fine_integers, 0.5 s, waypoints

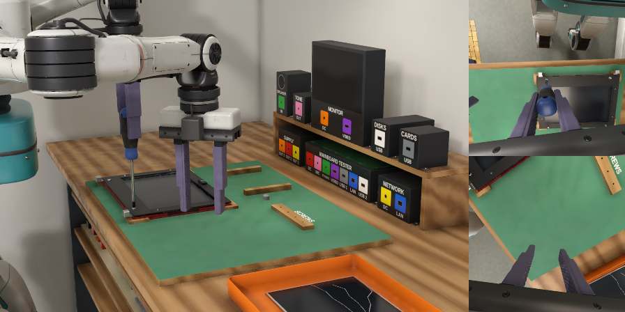R 395 -332 99, 0 0 -100, 82 -57 0, 50. L 312 -103 187, 1 0 -100, -21 98 0, 31. Base. Camera 112 -1463 489, 28 93 -25, 96 -29 -2
39452,-33172,9866,27785,14584,38,4976,31226,-10289,18684,-3245,31180,-5,3101,0,0,0

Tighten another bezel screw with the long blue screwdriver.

39462,-33199,9828,27790,14588,28,4976,31273,-10513,18379,12604,28747,-17,38,6,3,-2
